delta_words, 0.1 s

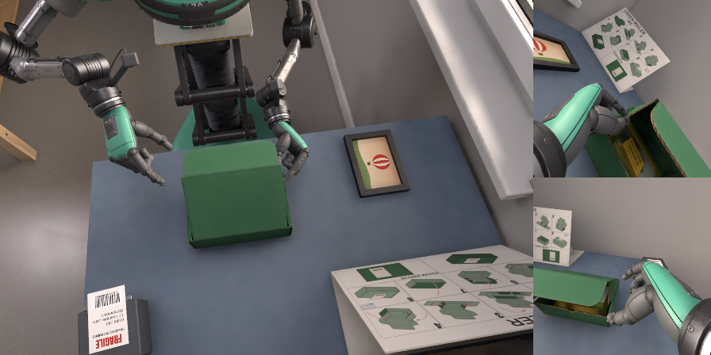R -216 621 305, 56 81 -16, 0 -19 -98, 52, tips 15 1 124, 15 92 126, 6 44 75, -10 40 66, -22 39 59. L 34 706 308, -37 15 -92, -93 -9 36, 0, tips 16 -39 124, 16 -52 125, 6 -45 63, -10 -43 56, -22 -42 51. Base. Camera 1626, 0 92 40, 100 0 0

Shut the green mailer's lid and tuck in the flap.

R right 23 up 27 away 1 tipnear 3 ccw 3 tipleft 9 close 1t500501500i500500500r500500500l500500500 L down 3 near 1 tipaway 1 cw 1 open 1t506477490i504520491m500500500r500500500l500500500 B500500500
